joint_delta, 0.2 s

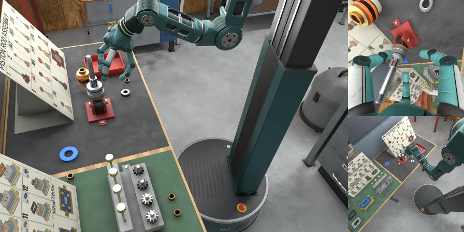R joints -8 1 116 -17 -71 -119, 497 70 1002, 34 35 -87, -72 69 -1, 70, tips 0 -43 152, 38 22 152, -38 22 152. Torso joints 825. Camera 340 833 1609, -6 -68 -73, -100 4 4

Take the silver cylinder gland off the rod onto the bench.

R484482483501551540501t500500500i500500500m500500500
